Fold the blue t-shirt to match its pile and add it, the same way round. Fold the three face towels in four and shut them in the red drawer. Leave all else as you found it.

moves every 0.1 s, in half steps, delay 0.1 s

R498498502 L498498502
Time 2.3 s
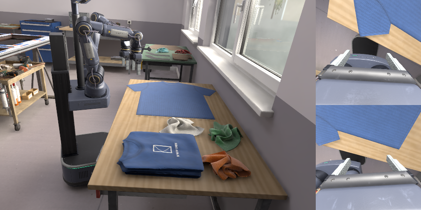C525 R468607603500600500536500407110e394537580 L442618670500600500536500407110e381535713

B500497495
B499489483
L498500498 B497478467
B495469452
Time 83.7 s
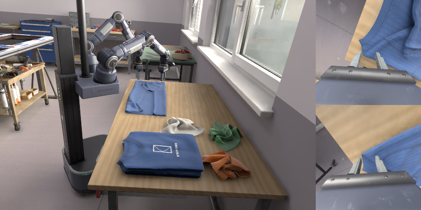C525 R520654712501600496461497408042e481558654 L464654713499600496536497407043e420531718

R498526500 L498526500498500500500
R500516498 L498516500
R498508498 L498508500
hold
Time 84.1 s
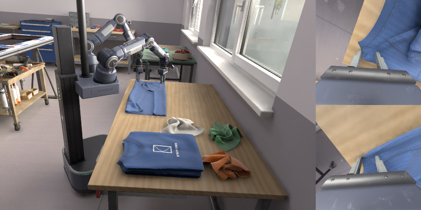C525 R520659712502600495461496408042e481563657 L464659713498600495536496407043e423535720

hold
R499502496500500500493 L498502498500500500492
R497502493500500500490e507504493 L499502496500500500490
R497502493 L499502494502500500490
R496502491 L501502492
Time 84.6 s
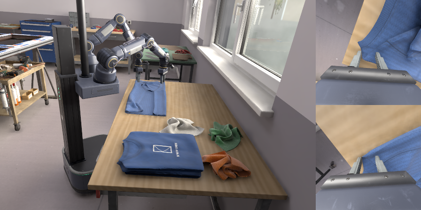C525 R520659712502600495461496408041e482562656 L464659712499600494536495407043e422535719

R496500491500500500490 L501502492500500500490
R495502493500500500490 L499502494500500502490
R497502493500500500490 L499504494500500502490
R497502493500500500490 L499504494502500500490
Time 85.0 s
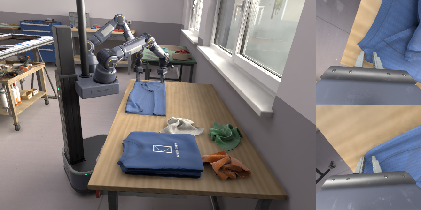C525 R519659710502600495461496408022e482561656 L465659711498600494536495407023e423535719

R497502493 L499504494
R497502493500500500493 L499504494500500500492
R496502491 L499504494
L497504493
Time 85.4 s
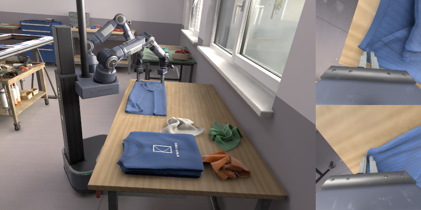C525 R519659709502600494461495408005e482560655 L466659710499600495536495407008e423535718

R497502491 L497504491
L497504491
R497502493
hold
